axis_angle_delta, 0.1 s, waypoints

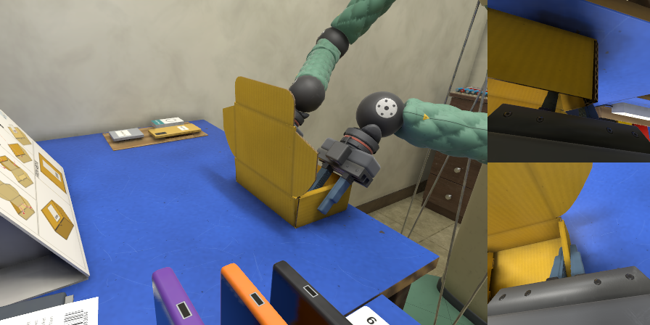R 707 -148 838, 66 14 -74, 20 -98 0, 8. L 661 51 837, 66 14 -74, -22 98 -1, 32. Base. Camera 980 496 1145, -32 -86 -40, -94 34 3

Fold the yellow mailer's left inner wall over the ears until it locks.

right position: 0.0 0.0 0.0; rotation: 0.70 0.10 -0.71 0.4; gripper: 0.0
left position: -0.1 0.4 -0.3; rotation: 0.84 0.54 0.08 0.5; gripper: 0.0
